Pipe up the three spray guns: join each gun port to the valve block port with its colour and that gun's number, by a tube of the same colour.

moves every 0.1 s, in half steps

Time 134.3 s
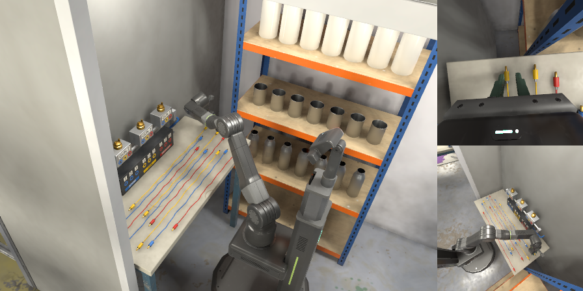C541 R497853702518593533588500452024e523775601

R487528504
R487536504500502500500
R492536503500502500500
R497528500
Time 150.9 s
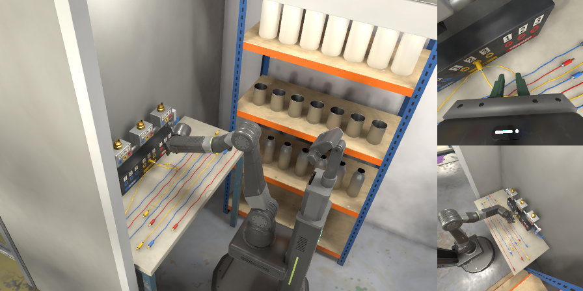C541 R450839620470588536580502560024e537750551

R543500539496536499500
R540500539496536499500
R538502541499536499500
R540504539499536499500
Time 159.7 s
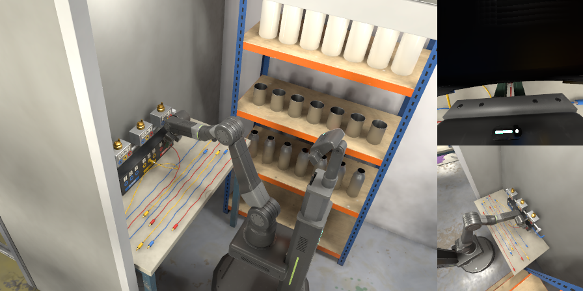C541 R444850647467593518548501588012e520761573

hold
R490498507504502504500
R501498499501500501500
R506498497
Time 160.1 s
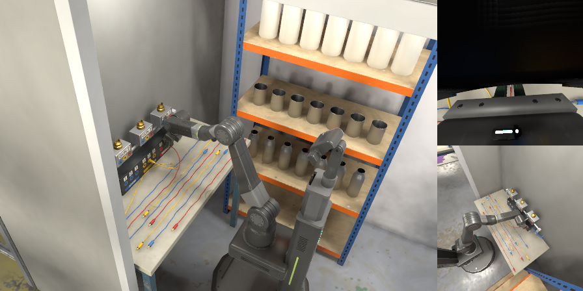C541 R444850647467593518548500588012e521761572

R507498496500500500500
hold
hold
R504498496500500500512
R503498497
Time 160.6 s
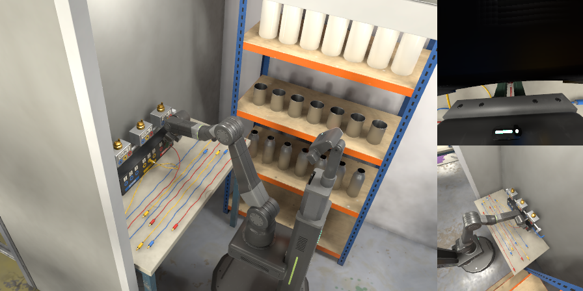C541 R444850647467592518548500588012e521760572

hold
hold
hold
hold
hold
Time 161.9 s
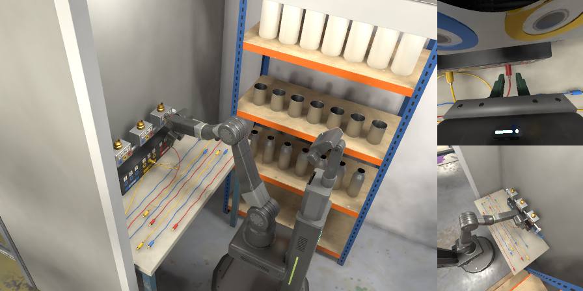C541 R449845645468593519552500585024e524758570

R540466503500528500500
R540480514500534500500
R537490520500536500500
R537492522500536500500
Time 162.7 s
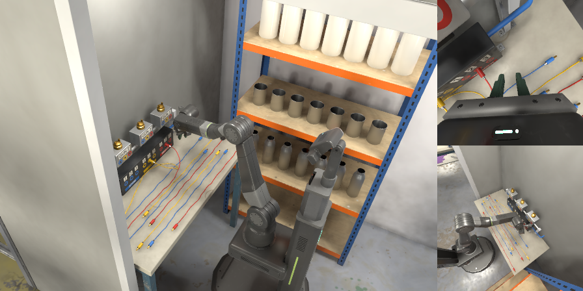C541 R464841655482593533588500547024e530755568

R535502527500538500500
R535502527500536500500
R535502527500536500500
R534504525500536500500
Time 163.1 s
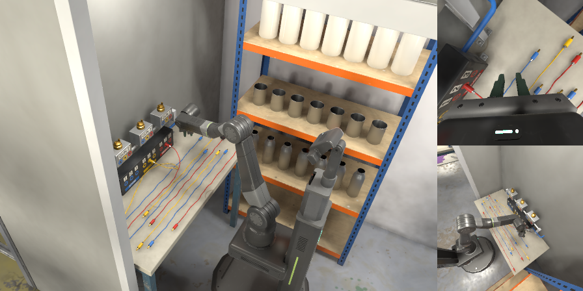C541 R472842661492593536598500521024e529756570

R533506527500536500500
R533506527501536499500
R534506525501536499500
R533508524500536500500
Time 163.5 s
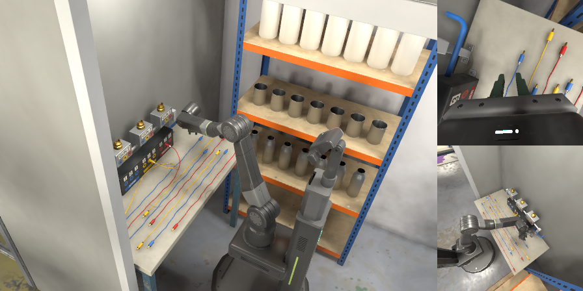C541 R479843667503593537600500494024e528758574

R531510525500536500500
R531512525500536500500
R530514524500536500500
R528516523501536501500
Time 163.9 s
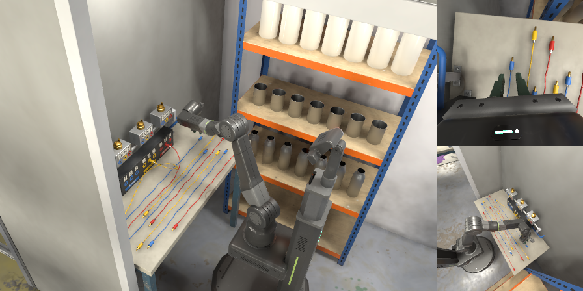C541 R485846673512593535594500467024e526761579

R528522523503532500500
R524524521500526500500
R516520513500516500500
R509514506
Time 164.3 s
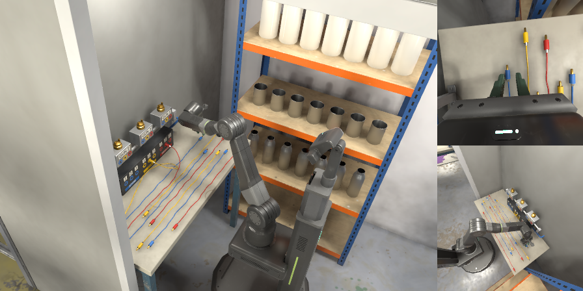C541 R489852677518593533588500452024e524764584

R504506501
R503502500500500500500
hold
R500498497
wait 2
R500496497
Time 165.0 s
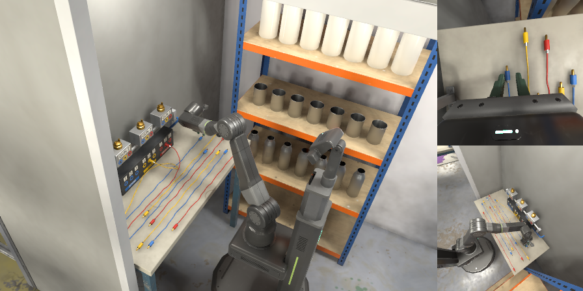C541 R489852677518593533587500452024e524765585

hold
hold
R500498497
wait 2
R497508500
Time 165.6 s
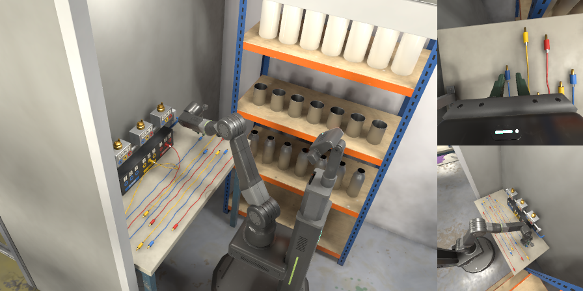C541 R489852677518593533588500452024e524765585

R494518503500502500500
R493532504500504500500
R493540504
R496538501
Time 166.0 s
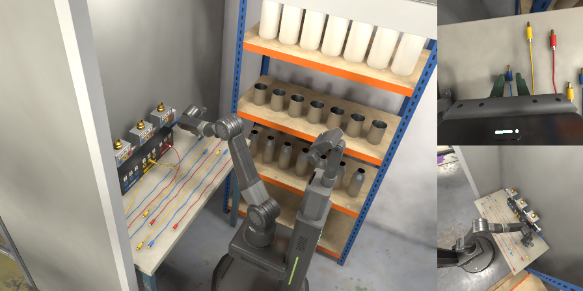C541 R488859678519593532587500450024e521768587

R499530499
R500516497
R501508499
R501502499
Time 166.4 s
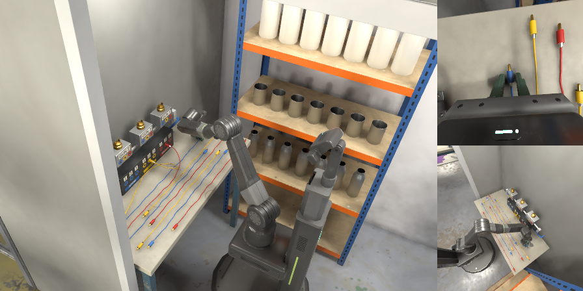C541 R487863678518593532587500450024e520769589

hold
R500498497500500500476
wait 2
R501498499
hold
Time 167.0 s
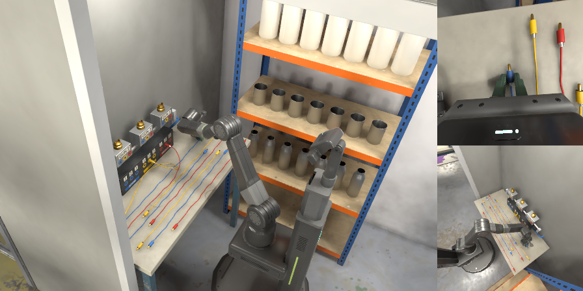C541 R487863678518593532587500450013e520769589

hold
R501496499
R500486497
R501474496
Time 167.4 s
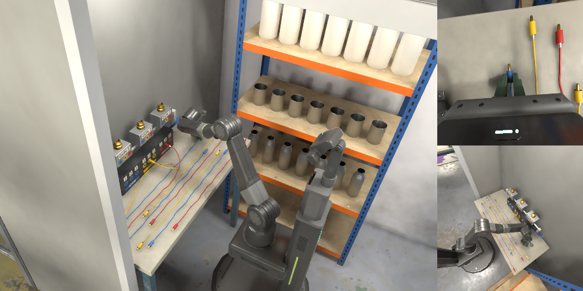C541 R487862678519593532587500450012e520769588

R501460490
R501452487
R503454486
R503466486
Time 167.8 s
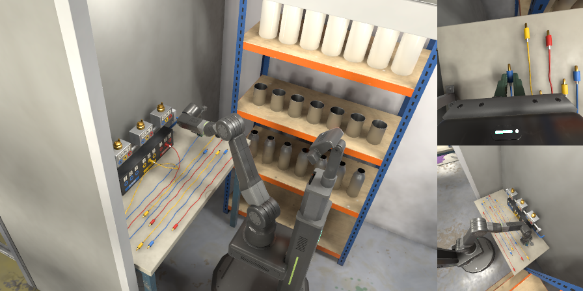C541 R488853676518593532587500450012e523765585

R501480490
hold
hold
hold
R497492489
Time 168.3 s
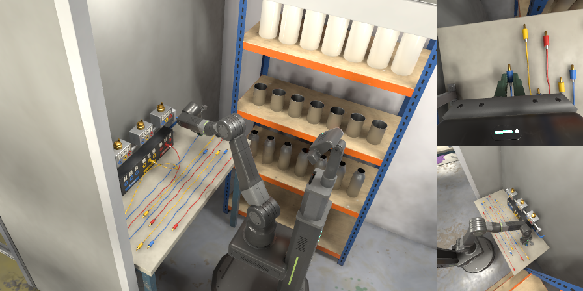C541 R488851675518593532587500450012e523765584

R490486476500498500500
R476476453500490500500
R464472436500482500500
R459474425500474500500
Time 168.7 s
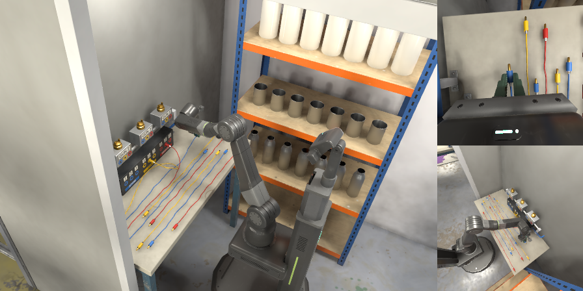C541 R483847666516593534590500456012e524761577

R459478422500466500500
R457480421500464500500
R454484421500464500500
R454488421500464500500
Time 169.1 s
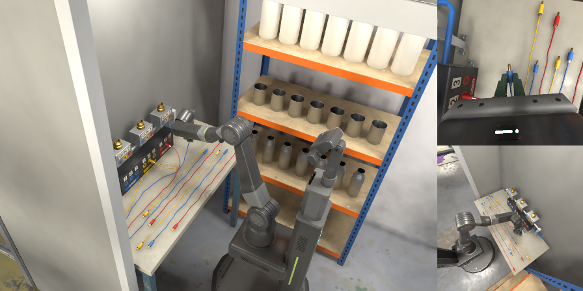C541 R473843650507593537598500481012e528755566

R454488421499462501500
R456490420499462501500
R456492420500464500500
R454494421500464500500
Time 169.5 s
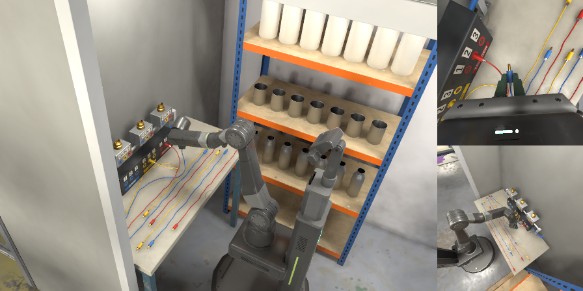C541 R463842632497592538600500509012e531752557

R453494420499464501500
R453494420499464501500
R454494421500462500500
R452498421500462500500
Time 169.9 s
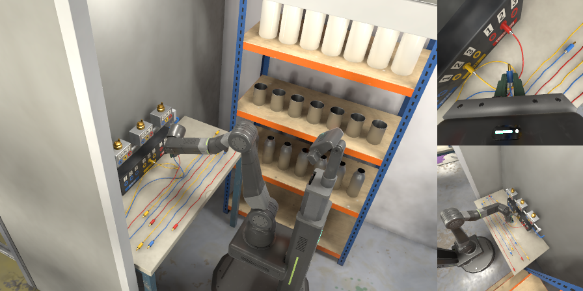C541 R453841615486592536593500537012e533750550

R452498421499464501500
R450500422499464501500
R449500424500464500500
R446504424499464499500
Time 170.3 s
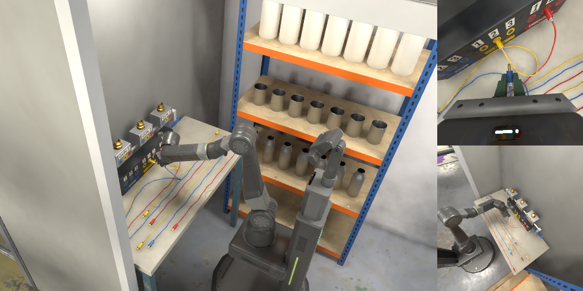C541 R442841598477593530580500560012e533750546

R445506425499464499500
R443508429499462501500
R440510432499464501500
R435518444499468501500
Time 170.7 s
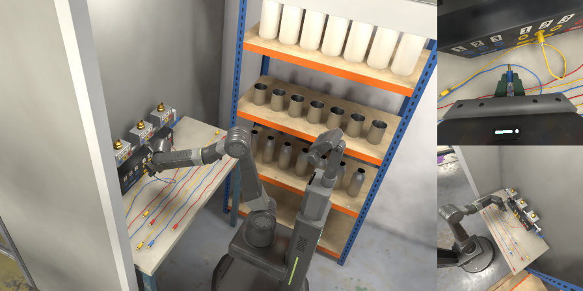C541 R429843582470593523560500580012e527752543

R432526461500474500500
R442528485500484500500
R458526503499492501500
R475518511
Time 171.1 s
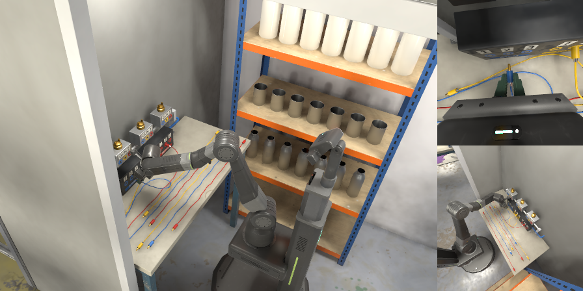C541 R416849577468593518549500587012e516757543

R486508509
R496502504501500501500
R501500501
hold
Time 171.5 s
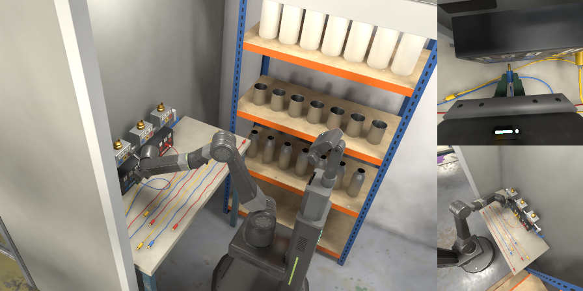C541 R414850578467593518548500588012e514758543

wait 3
R503498503
hold
hold
R503498500
hold
hold
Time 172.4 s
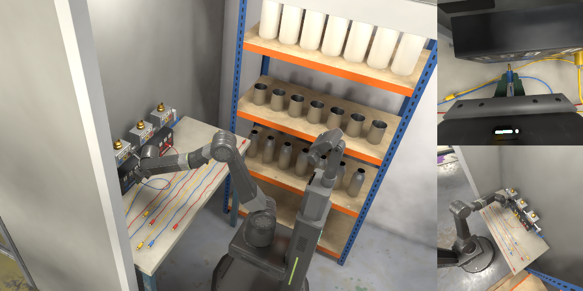C541 R414850579467593518548500588012e514758543

R496498504
R487498510
R483498511
R483498511501500501500
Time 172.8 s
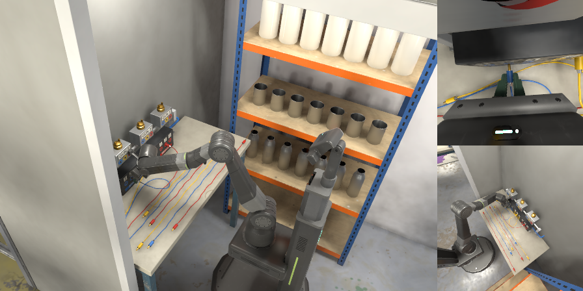C541 R412850580467593518548500588012e512759544

R483498511
R479498513501500504500
R473498516504500507500
R472498517
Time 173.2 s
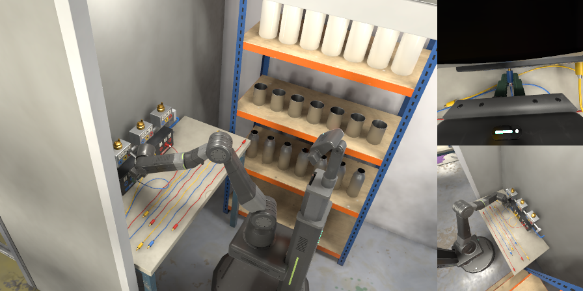C541 R410850581468593518548499588012e509761545

R470498518503500508500
R469498520504500510500
hold
hold
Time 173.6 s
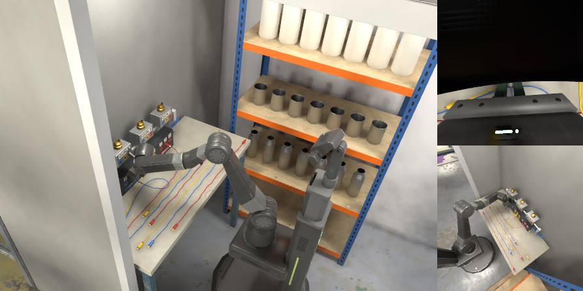C541 R409850582468593518548500588012e508762545

R490498507503500506500
R501498501500500503500
R506498500
R507498499501500501500
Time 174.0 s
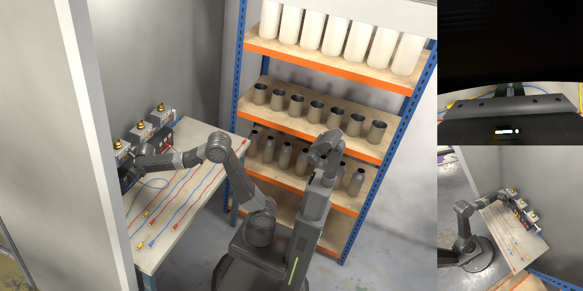C541 R409850582467593518548500588012e509761545

hold
hold
R506498500500500500512
R504498501
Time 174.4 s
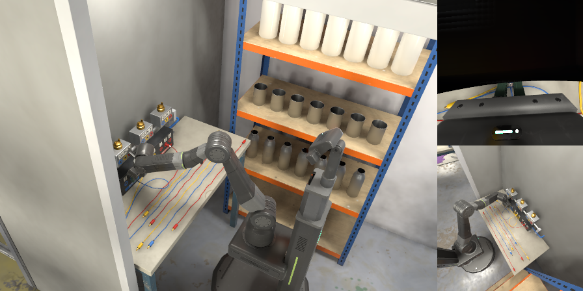C541 R409850582467593518548500588014e509761545

hold
hold
hold
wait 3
R508488497
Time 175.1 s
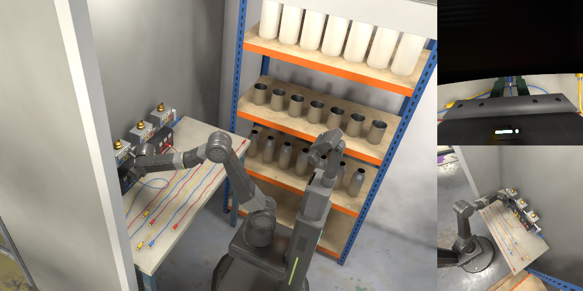C541 R409850582467593518548500588024e510761545

R518474493
R537456494500504500500
R554446503500508500500
R568448528501516501500
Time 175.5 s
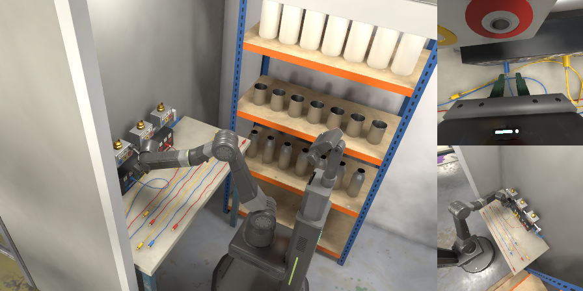C541 R416842581468593519551500586024e518756544

R581460555500524500500
R582474570500532500500
R581482577500536500500
R579486582500536500500
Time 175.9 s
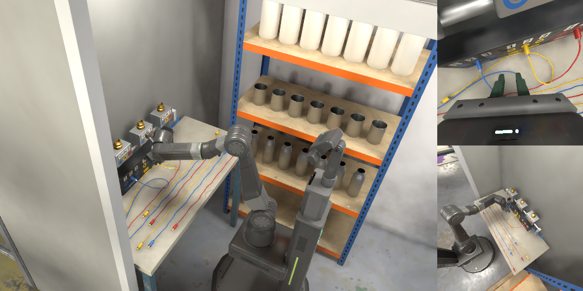C541 R433836595472593526568500573024e529751546

R577488585500534500500
R575494586501534499500
R574496585501536499500
R574498585500536500500
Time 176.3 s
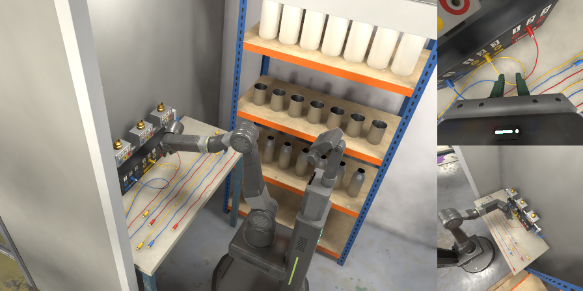C541 R449834614480593532585500553024e535750550

R572498586500536500500
R572500586501536499500
R572502586501536499500
R572504586500536500500
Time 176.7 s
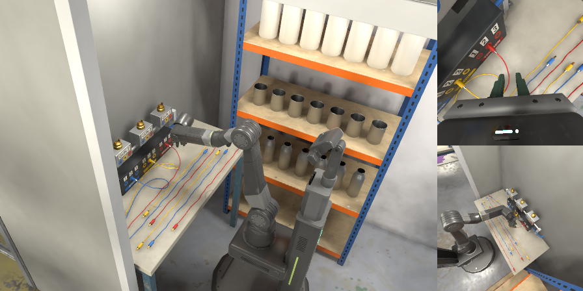C541 R465835633489593536596500528024e537750555

R572504586500534500500
R571506585501534499500
R570506586501536499500
R570510586500536500500
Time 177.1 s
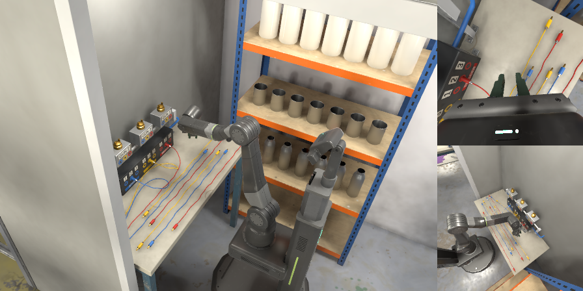C541 R480836652499593537600500502024e536752563

R570510583500536500500
R571514582501536499500
R570516583501534499500
R570520583503534500500
